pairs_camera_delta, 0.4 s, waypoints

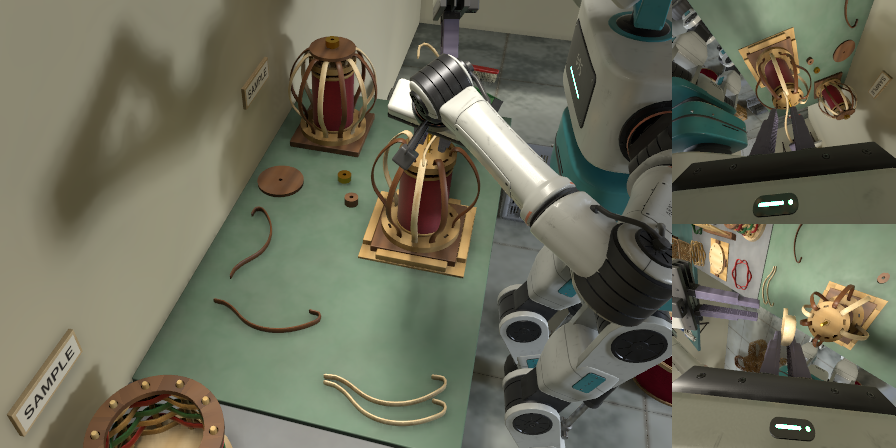R 188 -229 1121, -1 99 13, 5 -13 99, 11. L 154 -133 1058, 11 12 99, -91 -38 15, 24. Base. Camera 958, -1 -73 -68

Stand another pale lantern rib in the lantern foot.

R: position x=+72 y=-40 z=+17 rotation rx=+28.6 ry=-8.8 rz=-7.5 grip=-11 | L: position x=-24 y=+96 z=-21 rotation rx=-9.3 ry=+4.2 rz=+21.6 grip=-4 | base forward=+0 left=+0 turn_left=+0.0
